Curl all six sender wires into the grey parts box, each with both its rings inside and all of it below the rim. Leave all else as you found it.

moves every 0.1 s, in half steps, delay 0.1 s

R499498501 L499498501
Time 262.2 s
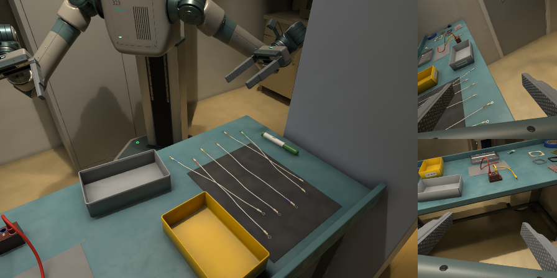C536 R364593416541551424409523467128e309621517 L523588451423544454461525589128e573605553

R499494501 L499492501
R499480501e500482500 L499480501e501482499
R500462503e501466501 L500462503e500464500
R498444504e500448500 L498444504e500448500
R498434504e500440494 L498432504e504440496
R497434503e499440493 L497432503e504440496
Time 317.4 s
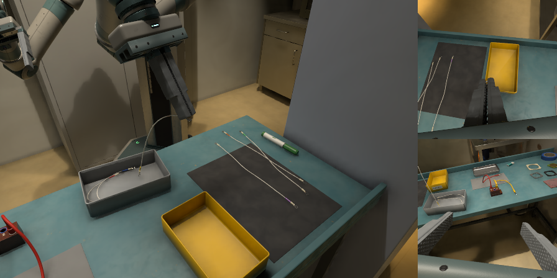C536 R364571416541551424409523467128e308599517 L491565356543584468441499419003e437554446

L463566528494466503500
L457558519494466503500
L456554515493466504500e494526517
L456552512493468504500e504530513
L459552512491468503500e505530511
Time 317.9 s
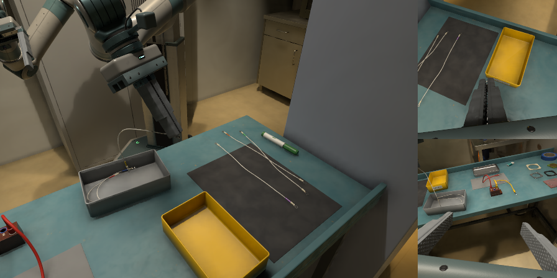C536 R364571416541551424409523467128e308598517 L483579362548584475463494407003e431561452

L463550513491468503500
L466548516490466504500
L471546519489464503500e498518510
L477546522487464501500e507526507
L480546522489464500500e510526507
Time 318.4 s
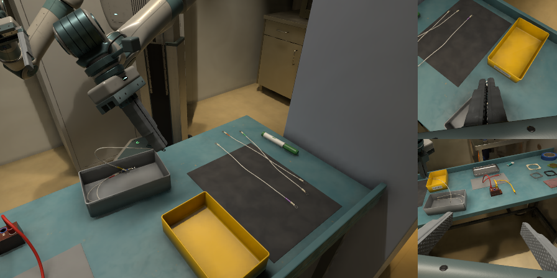C536 R364571416541551424409523467128e308599517 L475591365553583483489486402003e430568456

L483544522489462500500e513522507
L483544525489462500500e513520505
L483544525487462501500e511518503
L484548524487464501500
L485550522487464501500
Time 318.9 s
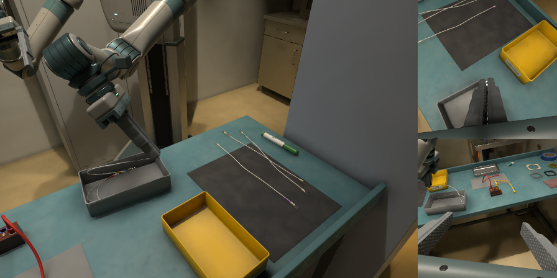C536 R364571416541551424409523467128e308598517 L471600369557582489513478403003e432572457

L488556520487464501500
L491560517486466500500
L497566514489470500500
L500564511489474500500
L504552507490480501500
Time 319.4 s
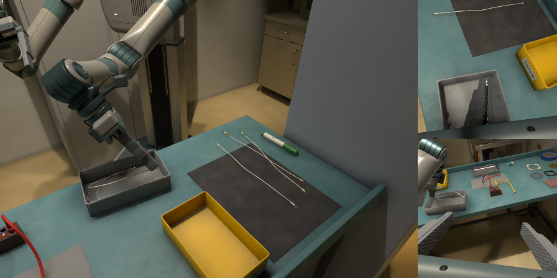C536 R364571416541551424409523467128e308598517 L468613373559581497539469413003e432575459

L504536504493486501500
L503520503496492501500
L501508501499496501515
L501500501
hold
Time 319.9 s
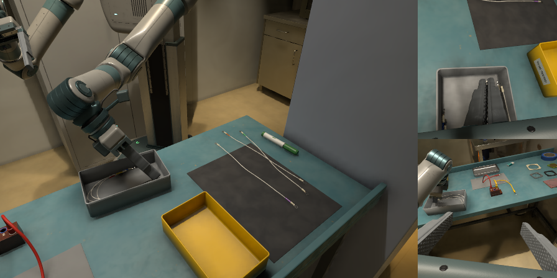C536 R364571416541551424409523467128e308598517 L468620373558581499546466418018e433576459

hold
hold
hold
hold
hold
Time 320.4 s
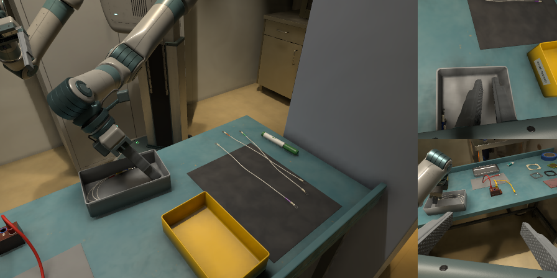C536 R364571416541551424409523467128e308598517 L468620373558581499546466418018e433576459

hold
L497480503503500500500
L493458504507500504500
L487426504513502507500
L487410504517504509500e506440461
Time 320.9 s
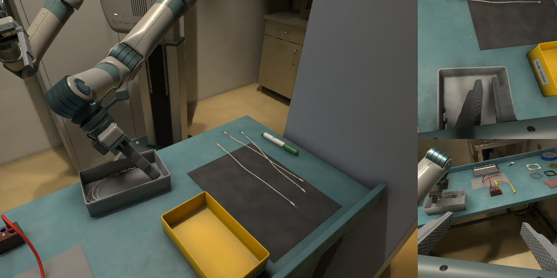C536 R364571416541551424409523467128e308598517 L467616374557582501546468417018e432572457

L501412501517510509500
L524430499517516506503
L548456495511524503500
L564474491508528500504
L572490492507532499500
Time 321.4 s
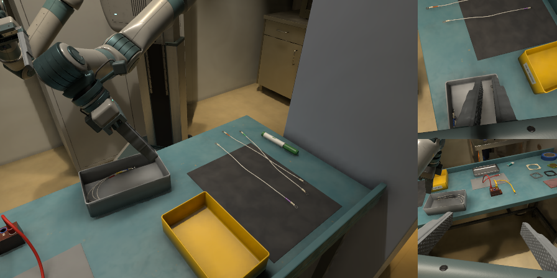C536 R364571416541551424409523467128e308598517 L469602373554584505540479411018e434566453

L577496490507534499506
L577500490506534497500
L578500489506536497500e535538502
L578500489506536497500e540538501
L581500489506538497503
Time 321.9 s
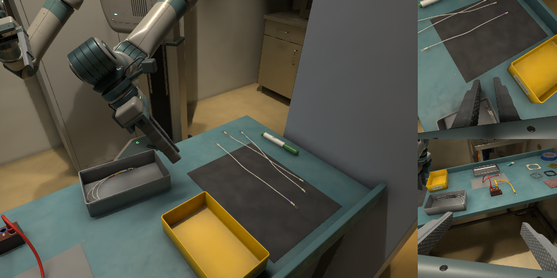C536 R364571416541551424409523467128e308598517 L484601371555584495517483403024e439573454

L581500489504538499500
L581500489504538499500
L579500490506538497500
L581500489506538497504
L579502488506540497500e554526498
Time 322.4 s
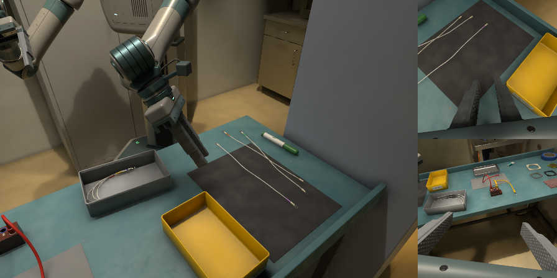C536 R364571416541551424409523467128e308599517 L500601368553584484490487401027e447580454

L581500489506540497500e560526496
L581502489506540497500e562524496
L581500489506540497503e564520494
L582500488504542499500
L584500489504542499500
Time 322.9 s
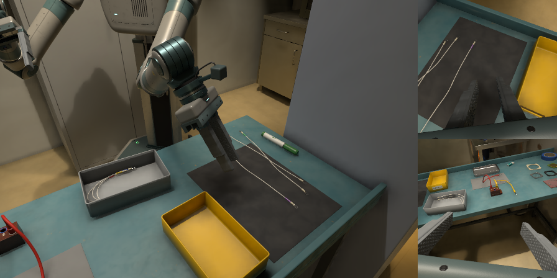C536 R364571416541551424409523467128e308598517 L519602365547584472459493409034e461586453

L587500489504542499500
L588500488506542497504
L589502489506542497500e565494484
L587504489507542499500e558488483
L584510489504538499500e544480480
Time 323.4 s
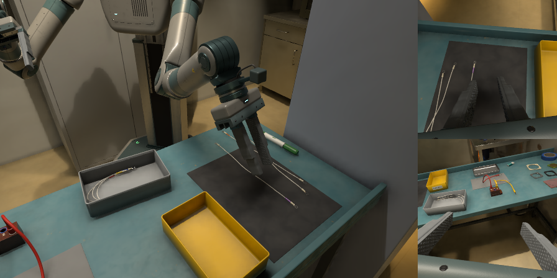C536 R364571416541551424409523467128e308598517 L535602362540584464435497424038e473587452

L578520486504534499500e547482483
L567540486504526499500e537488489
L555556486501516499500e526490492
L537558487500508500500e513496496
L524546491
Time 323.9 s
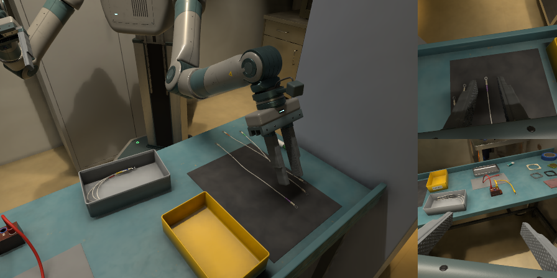C536 R364571416541551424409523467128e308599517 L551609359531586459420500440038e482584449

L513526496
hold
hold
hold
hold
hold
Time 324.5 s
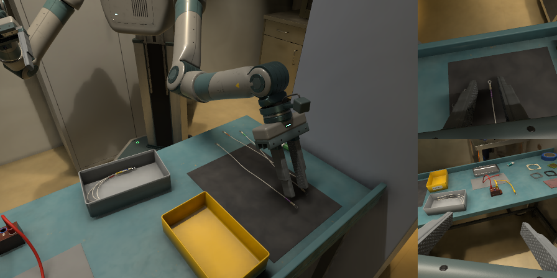C536 R364571416541551424409523467128e308599517 L554615358530585458419500441038e483585449

L497496500
L496496501
hold
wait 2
L501508501500500500482
L503520497
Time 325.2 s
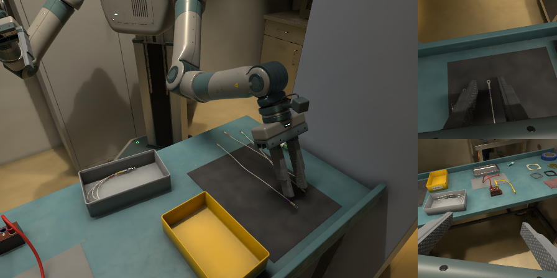C536 R364571416541551424409523467128e308599517 L553615358531585458419500441038e483585449

L504536496
L506546494500498500500
L506544494
L504534496
hold
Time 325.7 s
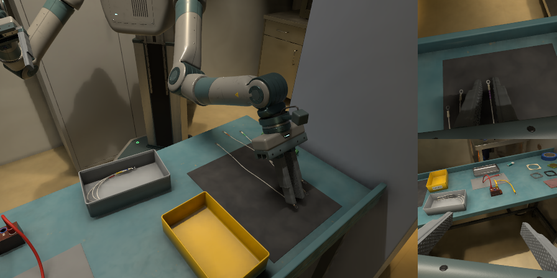C536 R364571416541551424409523467128e308599517 L554623356531586459420500441020e484586450

L500506500
hold
hold
hold
L499502501500500500480
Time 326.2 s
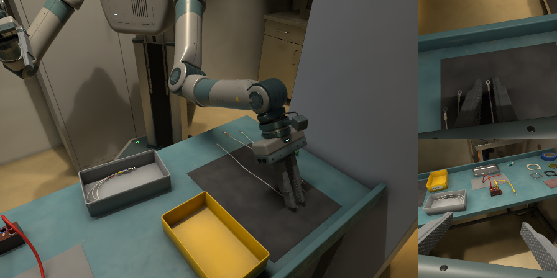C536 R364571416541551424409523467128e308599517 L555624356531585458420500440020e484586450

hold
hold
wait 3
L496482507
L491458514
L484418524
